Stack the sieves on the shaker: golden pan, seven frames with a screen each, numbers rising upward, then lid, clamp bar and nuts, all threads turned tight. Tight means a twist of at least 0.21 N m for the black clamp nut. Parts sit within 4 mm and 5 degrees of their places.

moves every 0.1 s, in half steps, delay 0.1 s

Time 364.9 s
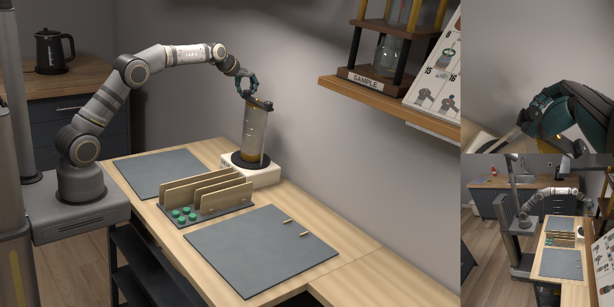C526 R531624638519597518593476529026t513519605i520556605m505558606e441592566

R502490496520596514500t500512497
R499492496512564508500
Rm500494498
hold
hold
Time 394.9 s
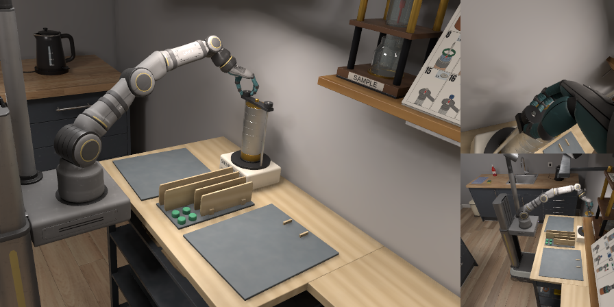C526 R531624637521596518596484476025t509519604i520556605m505557604e442604578

hold
Rt508520494i499491497m500494498
Rt504510498i500495499m500497499
R500496500499496498500t499500500i500500501m500499500
R500496500497488497500t500499500i500501500m500501500
R500496500493474495500t500499500i499502500m500502500
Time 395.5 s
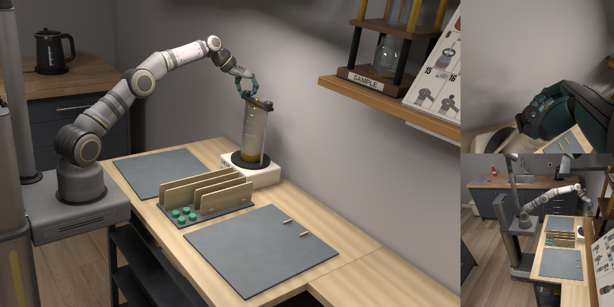C526 R531624637521596518596484476027t509517604i520557606m505557604e442605579

R500498500488448492500t501499500i500502499m500502500e477440457
R500500500480414486500t501498500i500503500m500503500
R499502498476386481500t502496500i500506500m500505501
R499502498472370476500t502497500i500505500
R499498498471364475500t502499500
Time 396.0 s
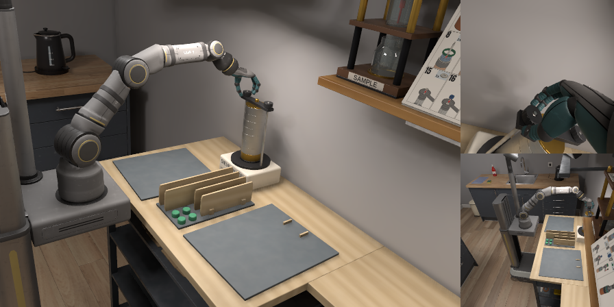C526 R531624637520597517593476528036t511514604i520563606m505562605e439593570

R500496500472362474500
R504492499481384484500t501501500
R509490498495424507500
R509494495501462520500
hold
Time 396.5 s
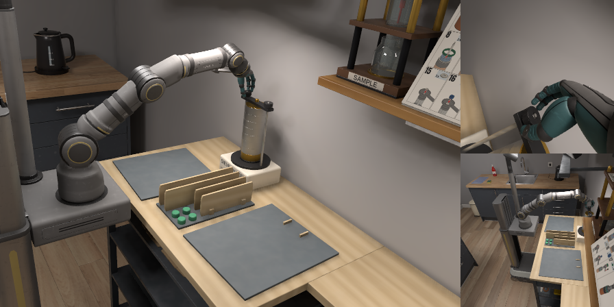C526 R531623638515597518542477588038t512514604i520565606m505564605e453598558

hold
hold
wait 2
Rt500503500i500497500m500497500
R502498499500504500500t500509500i500491500m500491500
Rt500507500i500492500m500493500
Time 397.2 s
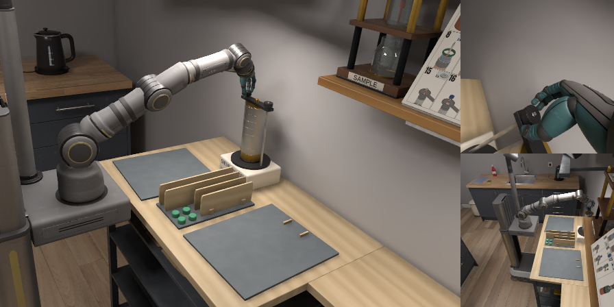C526 R531623637509598519540479589036t512515604i520564606m505563605e458606561

R502498499500508500500t501508499i500496499m500497499
R500498500501510502500t502519495i499494498m500495497
R500498500500516500500t503530489i498489496m499490495
R500498500500526500500t503530488i498487496m499489495
R498498501500534500500t504532487i498484495m500486495
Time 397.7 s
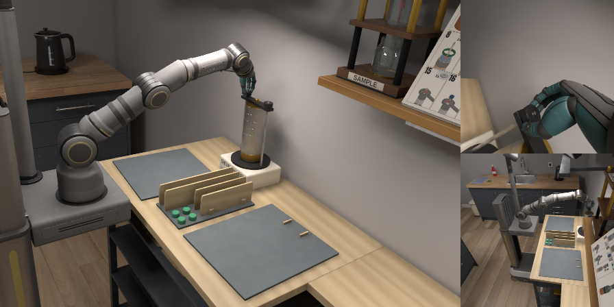C526 R531623637509598518546480587025t512520604i520558605m505557604e456603560

R501498502502542499500m500486495
R501496502502546499500
R501496502502546499500t508531488
R501496502502546499500
R503498500502546499500
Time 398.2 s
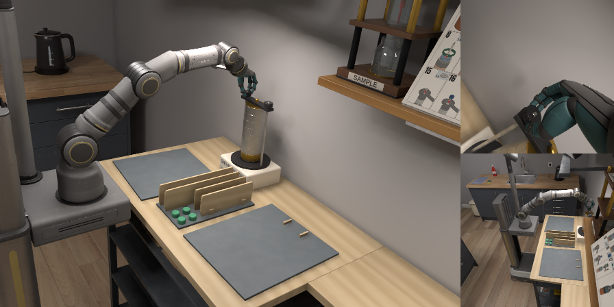C526 R531623637514598515568480571024t508521604i520557605m505557605e449596561

R502498499502546499500t511531487
R502496499500548500500
R503496500500548500500
R501496502500548500500
R501496502500546497500
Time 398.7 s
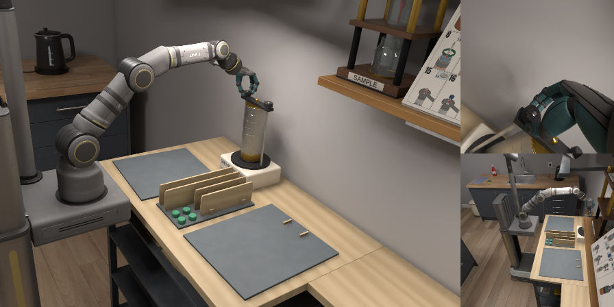C526 R531624637517598509587480545024t509521604i520557605m505557605e443594567

R501496502500546497500
R501496502500546497500t511532487m499486494
R501496502502542499500
R501496502502536499500
R500496500502524499500
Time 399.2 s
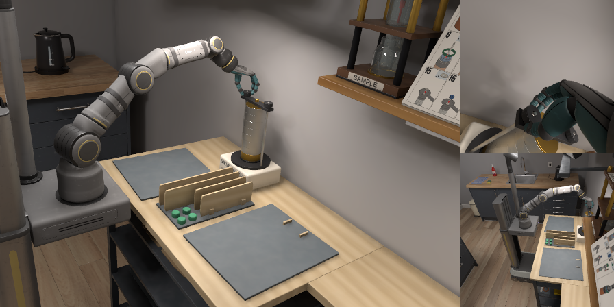C526 R531624637520598503597480516024t509520604i520557605m505557605e443601575

hold
R502496499t513532487
hold
hold
hold
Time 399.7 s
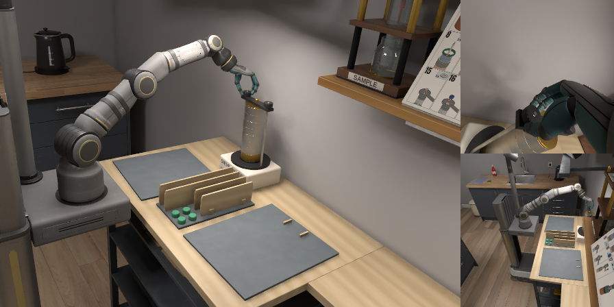C526 R531624637520598501598480506024t510520604i520557605m504557605e444605578

R500496500500498500500t507517496i499492498m500493498
R501496502499494498500t499500500i500499500m500500501
R503496500496482498500t500499500i500501500m500501500
R502498499492464499500t500499500i500502500m500502500
R500500497484430500500t501499499i500503499m500502499
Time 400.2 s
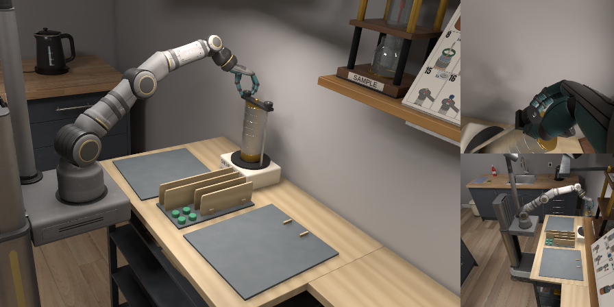C526 R531623638521598501597479510028t509518605i520558605m504558606e444604577

R500500497479396500500i500503500m500503500
R500500500473374499500t502495500i500505500m500506500
R500498500476370499500t503496500m501505500
R503496497491398502500t502498500m501503500
R505496493512432508500t501500500
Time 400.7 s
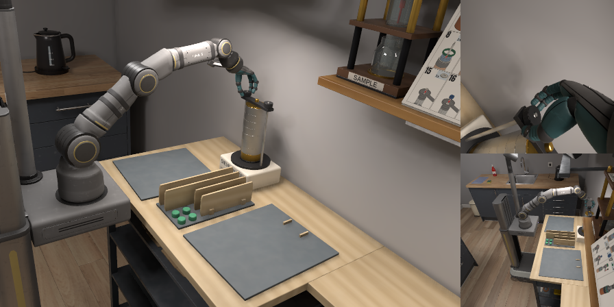C526 R530624638520598500568486572037t511514604i520563605m505564605e448598567

R505498490524460516500
R504498492527474519500t501501500
R505500493520484514500
hold
R502500499
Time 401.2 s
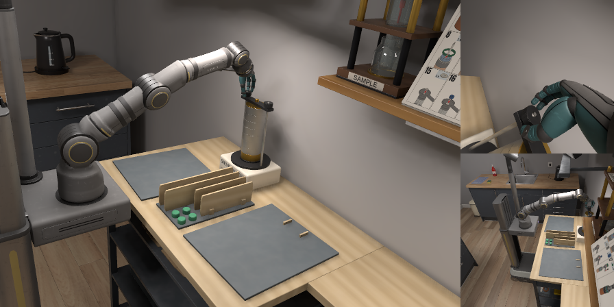C526 R531623637510598517541481589038t512514604i520564605m505564605e457605562

hold
hold
hold
Rt500505500i500495500m500494500
R499498498500504500500t500510500i500489500m500489500
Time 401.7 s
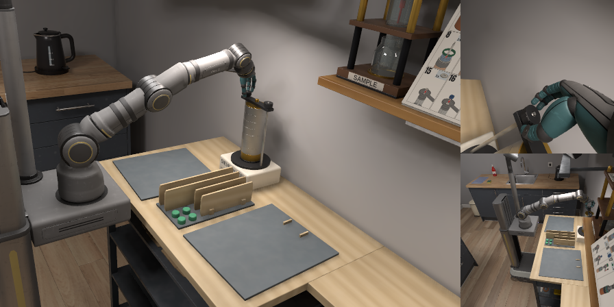C526 R531623637508598519540479589037t513514604i520564605m505564605e458606562

Rt500511500i500489500m500489500
R500498500500506500500t500502500i499501500m500501499
R500500500500510500500t502513496i498497498m500497497
R500500500500516500500t503525491i498491496m499491495
R500498500500526500500t504530489i498488496m499488495
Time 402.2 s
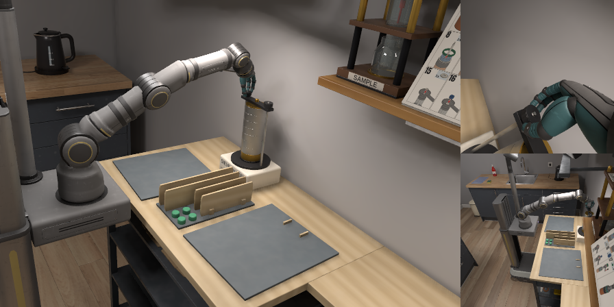C526 R531623637509598518544480587026t512519604i520558605m505558604e457604561

R498498501500538500500t504531489i498486496m499486495
R500498503502544499500i498485496
R501498502502548499500t507530489
R502498499502550499500t510530488m500485494
R500498500500550500500
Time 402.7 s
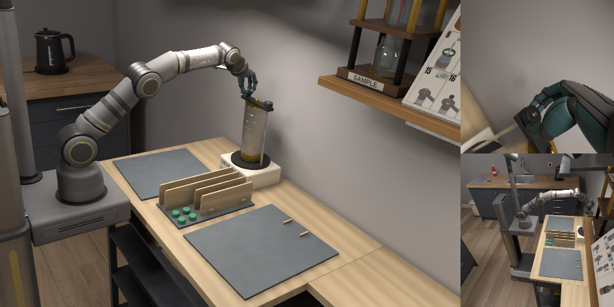C526 R531623637513598515566480572023t507521604i520556605m505557605e450596560

R500496500500550500500
R501496502502548499500
R501496502500544497500t512530488
R501496502500536497500
R501496502500524497500t513530488
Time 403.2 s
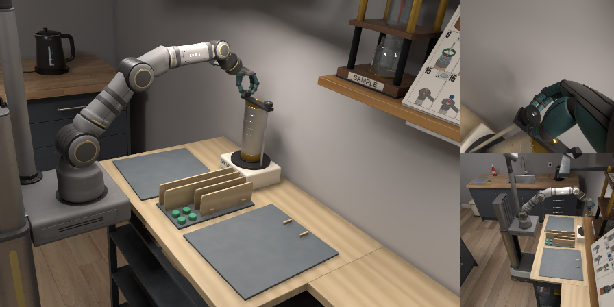C526 R531624637518598510586480547023t507521604i520556605m506557605e444594566

hold
Rt514531488
R500496500500502500500
hold
Rt514531487
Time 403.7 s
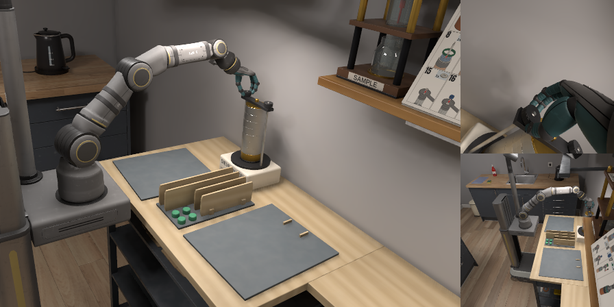C526 R531623637519598508589479540023t508521604i521557605m506557605e442595568

hold
R501496502502508499500
R501498502500520500500t515531487i497485495
R500498503500532500500
R500496503500538500500
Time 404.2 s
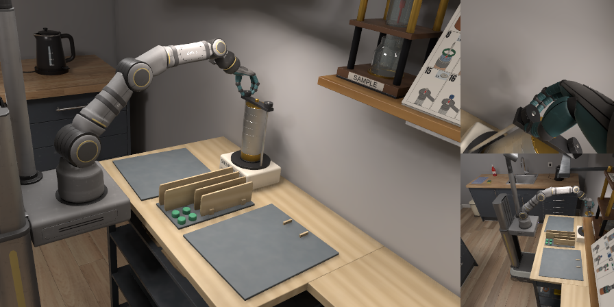C526 R531623637519598507592480535024t510520604i520557605m506556605e442595569

R500496503502542499500
R501496504502542499500
R500496503502536499500
hold
hold
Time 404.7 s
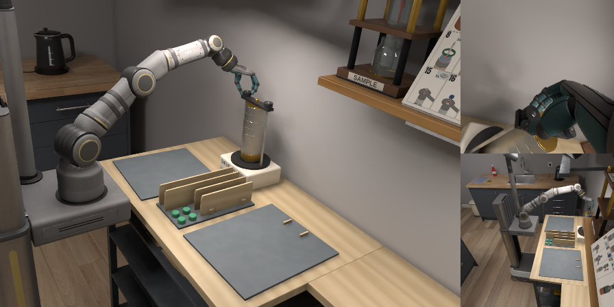C526 R531623637520598502598480509024t516520604i520556605m505557605e443603576

R502498499
Rt506531487m499486494
hold
Rt504524492i498489496m499489495
R502498499t502508498i499496499m500496499
Rt501499500i500501500m501500500
R502498499502500499500t501499500i500501500m501501500
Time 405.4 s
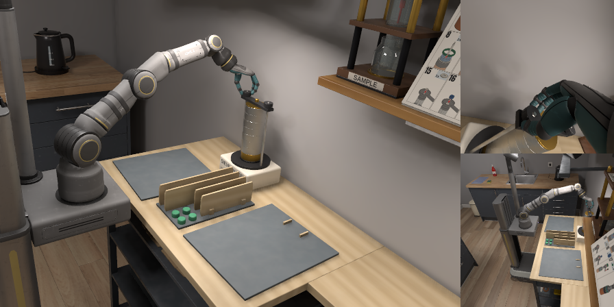C526 R531623638520598501598480507025t515519604i520557605m504557605e444605578

Rt501499500i500502500m501502500
R500498500500494500500t501499500i500502500m500502500
R502498499500486500500t501495500i500506500m500506500
R500494497500476500500t499493500i500507500m500507500
R502488496500466500500t498495500
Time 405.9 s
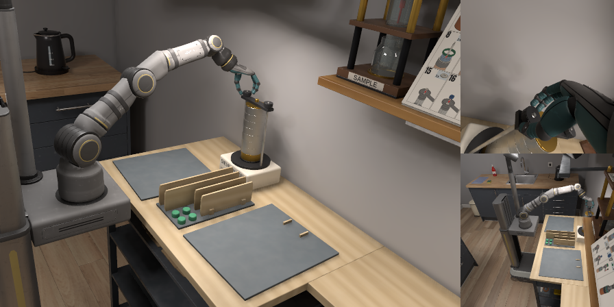C526 R531623638520598502597479512035t516515604i520562605m505562606e443603577

R500480497500458500500t497499500
R502474496500454500500
R503468495500452500500
R507464489501454502500
R518466475500460500500
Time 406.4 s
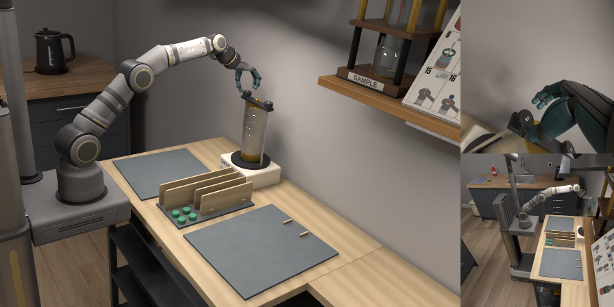C526 R531619637519598508589479540042t513512604i520566605m505566606e443596570

R529474457500468500500
R544484434
R554490418
R560496407501500502500
R562500406
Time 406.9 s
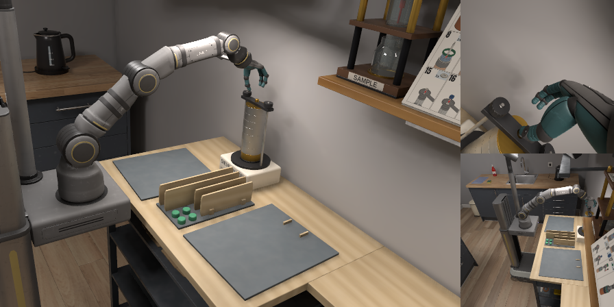C526 R538614626517598511581479555041t513512604i520566605m505566606e448595562

R555506417500498500500
R546512430500492500500
R531520453500484500500
R518526472500478500500
R510530487500472500500
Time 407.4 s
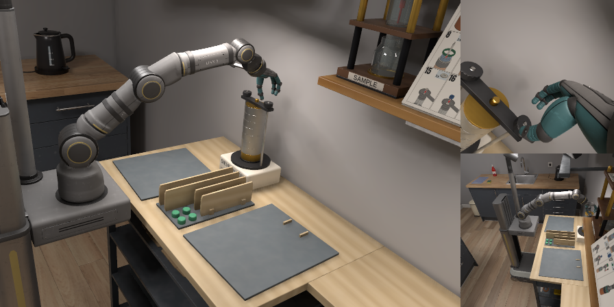C526 R548616612516598513578479559041t513512604i520566605m505566606e454597555

R503530495500468500500
R503526497500466500500
R502520499500466500500
R502516499500470500500
R500512500500476500500
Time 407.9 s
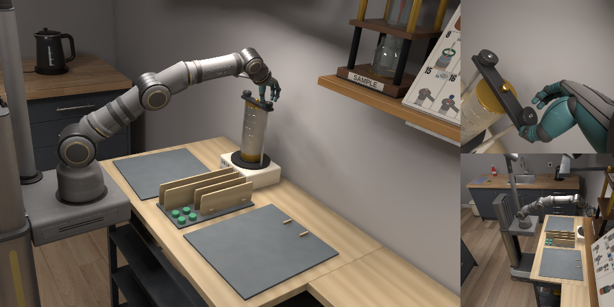C526 R549622611513598516563479575041t513512604i520566605m505566606e458601551

R500506500501484502500
hold
hold
R500498497500500500500
hold
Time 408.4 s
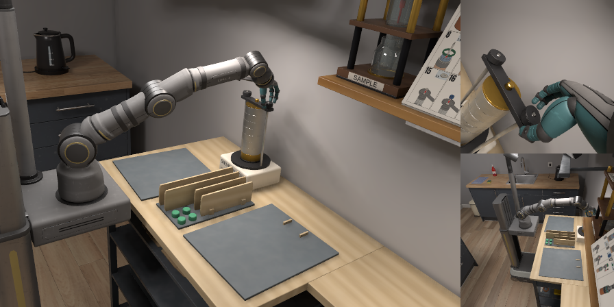C526 R549623611511598517555479581041t513512604i520566605m505566606e462607552

hold
R500500500
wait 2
R500498500500502500500t500506500i500494500m500494500
R500498500500504500500t500512500i500489500m500488500
R500498500500506500500t500512500i500488500m500487500
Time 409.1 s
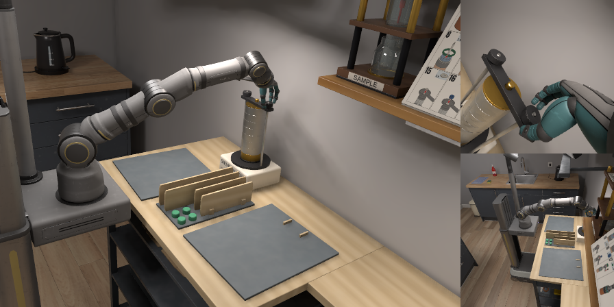C526 R549623611511598517556479580036t513515605i520563605m505563606e462606552

R500500500500506500500t500502500i499500500m500499499
R500500500500510500500t501512497i499498499m500498498
R500500500500516500500t502524492i498492497m500492495
R500500500500526500500t503530488i498487495m499488494
R501498502500536500500
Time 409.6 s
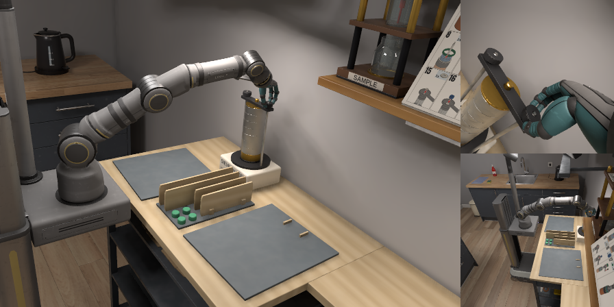C526 R548623610513598516562480576025t512520604i520558605m505558605e460603551

R501498502500542500500t504531488i498484495m499485495
R501498502500546497500
R501498502500546497500t505531488
R501498502502546499500
R501498502502546499500
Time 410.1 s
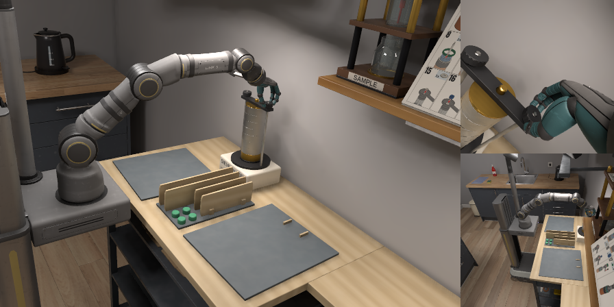C526 R548623611517598511581480554024t510520604i520557605m504557605e452595553

R503498500500546500500
R502498499500546500500
R502498499500546500500t507531488
R502496499500542497500
R500496500500536497500
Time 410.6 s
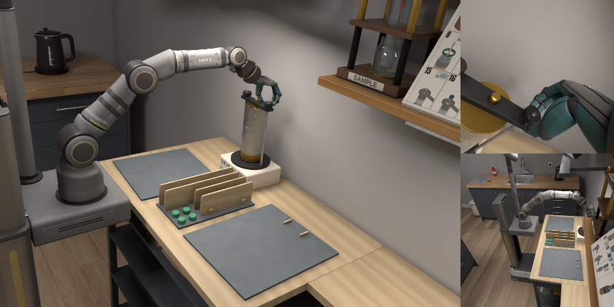C526 R548623611519598505595480525024t511520604i520557605m504557605e448594560

R500496500500524497500
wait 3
R502498499
hold
R502498499500506500500t507532487
R502498499500516500500
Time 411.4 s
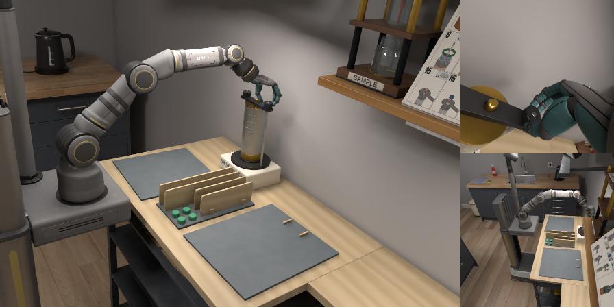C526 R548623611521598503597479513024t511520604i520557605m504557605e447596564

R500498500500526500500
R500498500500532500500
R501498502502534499500
R502496499502534499500
R502496499502528499500
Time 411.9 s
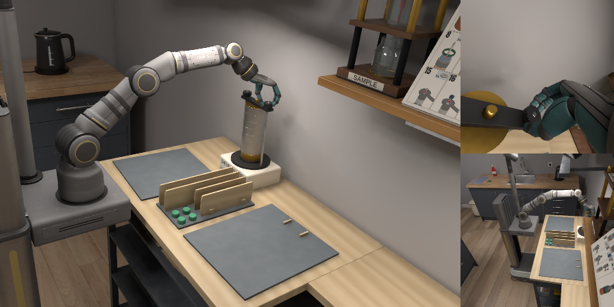C526 R548623611520598499598480497024t510520604i520557605m504557605e448600568

R502498499500518500500t509531487
hold
hold
hold
hold
